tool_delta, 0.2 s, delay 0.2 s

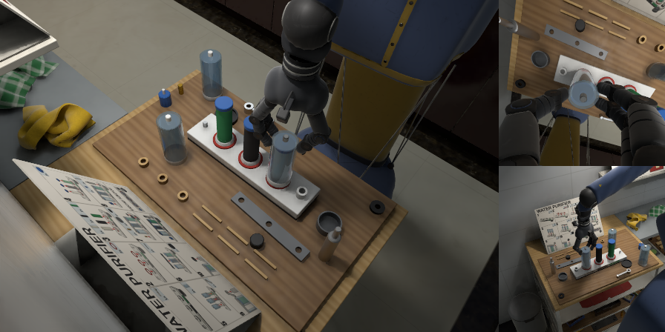R 96 573 473, 0 100 0, -90 0 43, 45, tips 0 -33 176, 15 34 178, -15 34 178. Camera 760, 3 82 58, 100 -4 0

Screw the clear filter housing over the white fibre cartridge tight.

R502502500499499591485t500524492i500481495m500481495
